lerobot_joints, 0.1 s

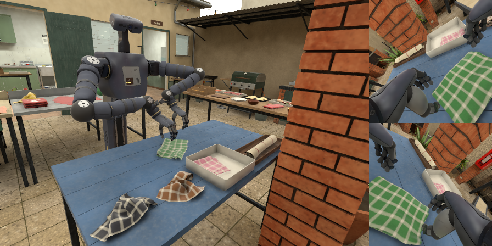R joints 55 35 -83 120 26 -70 60, 449 -23 115, 2 3 -100, 88 47 4, 43, tips 15 18 124, 21 76 125, 4 76 125, -12 76 122, -28 78 109. L joints 86 42 -126 138 24 -86 125, 381 160 112, 1 -2 -100, -97 -22 -1, 47, tips 15 -16 124, 21 -78 126, 4 -77 125, -13 -78 121, -28 -80 109. Torso joints 763. Base. Camera 1105 -740 529, -57 75 -32, 79 62 4
{"right_j1.pos": 55.0, "right_j2.pos": 34.6, "right_j3.pos": -82.9, "right_j4.pos": 119.8, "right_j5.pos": 26.0, "right_j6.pos": -70.0, "right_j7.pos": 60.2, "right_grip.pos": 45, "right_thumb_x.pos": 15.0, "right_thumb_y.pos": 17.9, "right_thumb_z.pos": 124.3, "right_index_x.pos": 21.1, "right_index_y.pos": 76.2, "right_index_z.pos": 125.1, "right_middle_x.pos": 3.7, "right_middle_y.pos": 76.1, "right_middle_z.pos": 125.2, "right_ring_x.pos": -12.4, "right_ring_y.pos": 76.2, "right_ring_z.pos": 122.0, "right_little_x.pos": -27.5, "right_little_y.pos": 78.2, "right_little_z.pos": 109.1, "left_j1.pos": 85.8, "left_j2.pos": 42.0, "left_j3.pos": -126.0, "left_j4.pos": 138.2, "left_j5.pos": 23.6, "left_j6.pos": -86.4, "left_j7.pos": 124.9, "left_grip.pos": 49, "left_thumb_x.pos": 15.0, "left_thumb_y.pos": -15.8, "left_thumb_z.pos": 124.3, "left_index_x.pos": 21.1, "left_index_y.pos": -77.8, "left_index_z.pos": 125.7, "left_middle_x.pos": 3.9, "left_middle_y.pos": -77.5, "left_middle_z.pos": 125.4, "left_ring_x.pos": -12.9, "left_ring_y.pos": -77.8, "left_ring_z.pos": 121.1, "left_little_x.pos": -27.5, "left_little_y.pos": -80.4, "left_little_z.pos": 109.1, "t1.pos": 763.2, "forward.pos": 0.0, "left.pos": 0.0, "turn_left.pos": 0.0}

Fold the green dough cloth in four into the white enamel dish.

{"right_j1.pos": 52.6, "right_j2.pos": 33.2, "right_j3.pos": -82.4, "right_j4.pos": 121.5, "right_j5.pos": 20.9, "right_j6.pos": -75.7, "right_j7.pos": 67.2, "right_grip.pos": 45, "right_thumb_x.pos": 15.2, "right_thumb_y.pos": 17.6, "right_thumb_z.pos": 124.3, "right_index_x.pos": 21.0, "right_index_y.pos": 76.3, "right_index_z.pos": 125.1, "right_middle_x.pos": 3.7, "right_middle_y.pos": 76.2, "right_middle_z.pos": 125.2, "right_ring_x.pos": -12.4, "right_ring_y.pos": 76.3, "right_ring_z.pos": 122.0, "right_little_x.pos": -27.5, "right_little_y.pos": 78.4, "right_little_z.pos": 109.1, "left_j1.pos": 85.9, "left_j2.pos": 46.9, "left_j3.pos": -125.5, "left_j4.pos": 136.4, "left_j5.pos": 19.6, "left_j6.pos": -77.5, "left_j7.pos": 115.0, "left_grip.pos": 49, "left_thumb_x.pos": 15.2, "left_thumb_y.pos": -15.7, "left_thumb_z.pos": 125.0, "left_index_x.pos": 21.1, "left_index_y.pos": -77.9, "left_index_z.pos": 125.7, "left_middle_x.pos": 3.9, "left_middle_y.pos": -77.3, "left_middle_z.pos": 125.4, "left_ring_x.pos": -12.9, "left_ring_y.pos": -78.0, "left_ring_z.pos": 121.1, "left_little_x.pos": -27.6, "left_little_y.pos": -80.6, "left_little_z.pos": 109.1, "t1.pos": 763.1, "forward.pos": -0.1, "left.pos": 0.0, "turn_left.pos": 0.0}
